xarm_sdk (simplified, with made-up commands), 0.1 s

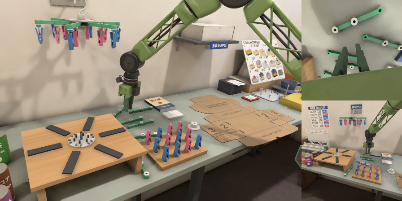R 934 -207 37, 7 -3 -100, -38 -93 0, 22. Base. Camera 752 712 497, 8 -92 -40, -99 -11 7
arm.set_servo_cartesian([934.3, -206.9, 37.2, 179.9, -4.6, -22.2])
arm.set_gripper_position(182)
base.move(0.0, 0.0, 0.0)

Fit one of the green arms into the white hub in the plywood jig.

arm.set_servo_cartesian([932.3, -213.2, 40.2, 179.8, -5.7, -40.2])
base.move(0.0, 0.1, 0.0)
